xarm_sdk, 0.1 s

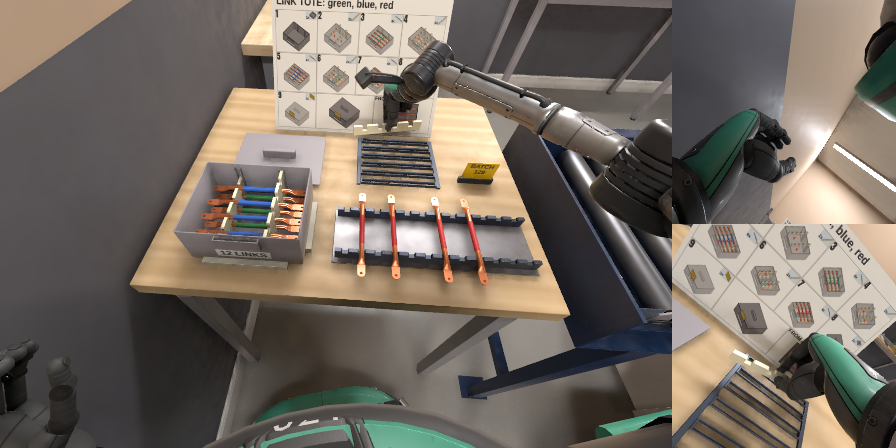R 684 -242 73, 9 -1 -100, 99 -10 9, 0, tips 15 38 124, 17 54 126, 7 44 65, -10 41 58, -21 39 54. L 205 245 193, 65 -45 61, -16 -87 -46, 21, tips 15 -29 124, 21 -64 126, 4 -65 125, -12 -65 122, -28 -67 110. Base. Head -10 49. Camera 114 -13 481, 58 -11 -81, -17 -99 1
right.set_servo_cartesian([684.2, -242.3, 72.8, 174.8, -0.1, 84.0])
right.set_gripper_position(0)
right.move_thumb(15.2, 38.0, 124.2)
right.move_index(17.3, 53.9, 125.8)
right.move_middle(6.6, 43.5, 64.6)
right.move_ring(-9.6, 40.9, 57.7)
right.move_little(-20.5, 38.7, 53.6)
left.set_servo_cartesian([205.1, 244.5, 192.7, -37.0, -39.7, -165.0])
left.set_gripper_position(184)
left.move_thumb(15.1, -28.9, 124.3)
left.move_index(21.0, -64.5, 125.6)
left.move_middle(4.1, -65.0, 125.4)
left.move_ring(-12.4, -65.3, 121.7)
left.move_little(-27.8, -67.4, 109.6)
base.move(0.0, 0.0, 0.0)
head.move(-9.6, 48.7)

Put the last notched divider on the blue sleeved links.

right.set_servo_cartesian([661.6, -197.8, 92.2, 174.9, 0.2, 93.8])
right.move_thumb(16.3, 48.5, 120.3)
right.move_index(18.6, 43.9, 122.4)
right.move_middle(6.5, 43.5, 64.7)
right.move_ring(-9.7, 41.2, 57.5)
right.move_little(-19.9, 38.6, 54.0)
left.set_servo_cartesian([205.0, 244.8, 192.7, -37.0, -39.7, -164.9])
left.move_thumb(15.2, -29.0, 124.4)
left.move_little(-27.8, -67.3, 109.6)
